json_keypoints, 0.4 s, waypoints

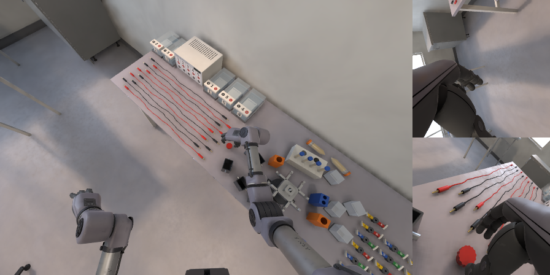R 505 -144 69, -1 0 -100, 49 87 -1, 49, tips 15 14 124, 23 79 125, 5 79 125, -11 40 66, -27 38 59. L 188 448 261, -34 69 -63, -94 -21 27, 96, tips 15 12 123, 26 -105 124, 5 -106 125, -16 -106 122, -40 -102 103. Base. Camera 216 -2 916, 36 -1 -93, -3 -100 0
{"right": {"points": [506.2, -143.2, 189.3, 488.2, -173.9, 69.5, 522.5, -113.5, 69.0], "thumb": [14.8, 14.3, 123.9], "index": [23.4, 78.7, 125.2], "middle": [5.0, 78.9, 125.5], "ring": [-11.3, 40.2, 65.9], "little": [-27.1, 37.7, 59.4]}, "left": {"points": [229.5, 365.2, 337.5, 134.0, 436.1, 277.3, 242.8, 460.7, 245.5], "thumb": [15.0, 12.0, 123.1], "index": [25.9, -105.5, 124.4], "middle": [5.0, -106.2, 125.3], "ring": [-16.1, -106.4, 121.7], "little": [-39.7, -102.0, 103.2]}, "base": [0.0, 0.0, 0.000]}

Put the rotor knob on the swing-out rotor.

{"right": {"points": [505.5, -145.2, 147.6, 487.7, -175.7, 27.8, 522.3, -115.7, 27.4], "thumb": [14.9, 15.3, 123.9], "index": [23.4, 77.6, 125.2], "middle": [5.0, 77.8, 125.5], "ring": [-11.5, 40.1, 65.4], "little": [-27.5, 38.2, 59.3]}, "left": {"points": [230.0, 365.5, 338.1, 134.5, 436.3, 277.8, 243.3, 461.0, 246.0]}, "base": [-0.1, -0.1, 0.000]}
